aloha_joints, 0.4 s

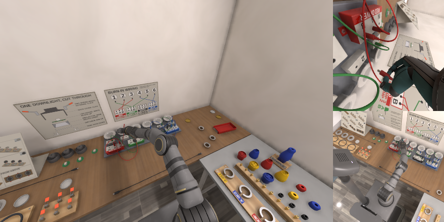R joints 7 71 34 57 -57 -9 -47, 761 164 120, 84 -17 -52, 25 96 10, 0, tips 17 29 90, 16 47 91, 5 38 53. Torso joints 566. Base. Camera 21 122 756, 75 -34 -57, -42 -91 0
[0.124, 1.245, 0.593, 0.994, -0.995, -0.152, -0.815, 0.00, 0.017, 0.029, 0.090, 0.016, 0.047, 0.091, 0.005, 0.038, 0.053, 0.566, 0.000, 0.000, 0.000]

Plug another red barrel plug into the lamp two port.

[0.104, 1.379, 0.585, 0.893, -1.021, -0.206, -0.837, 0.01, 0.016, 0.039, 0.086, 0.018, 0.036, 0.086, 0.005, 0.038, 0.053, 0.566, 0.000, 0.000, 0.000]
